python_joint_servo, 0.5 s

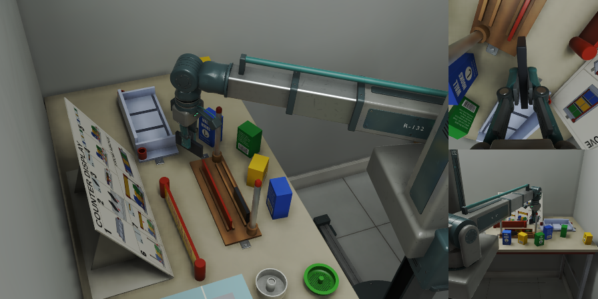R joints -70 91 128 128 0 -92 26, 299 668 970, 0 -1 -100, -69 73 -1, 9. Torso joints 691. Base. Camera -703 764 1963, 69 -13 -71, -15 -99 4
arm.servo_j([-1.215, 1.593, 0.128, 0.128, -0.002, -1.602, 0.459])
arm.gripper.move(0.009)
torso.move(0.691)
base.move(0.000, 0.000, 0.000)

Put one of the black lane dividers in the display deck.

arm.servo_j([-1.132, 1.569, 0.180, 0.180, 0.001, -1.570, -0.305])
arm.gripper.move(0.000)
